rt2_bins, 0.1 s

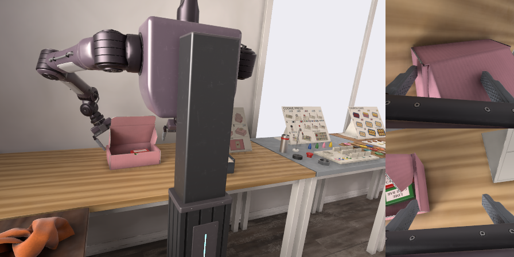R 404 -89 940, 59 -1 -81, -6 -100 -3, 110. L 536 202 897, -11 -53 -84, 4 -85 53, 110. Base. Camera -650 268 1261, 89 -39 -23, -38 -92 6

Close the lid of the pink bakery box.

0 131 137 120 127 126 132 1 128 128 128 128 128 128 1 128 128 128
